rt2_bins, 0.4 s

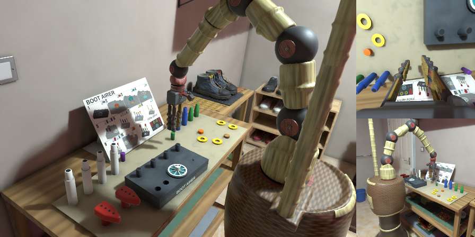R 571 -102 129, -1 3 -100, 3 100 3, 36. Camera -84 816 741, 51 -73 -45, -80 -60 6

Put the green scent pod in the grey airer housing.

0 156 94 104 130 128 128 185
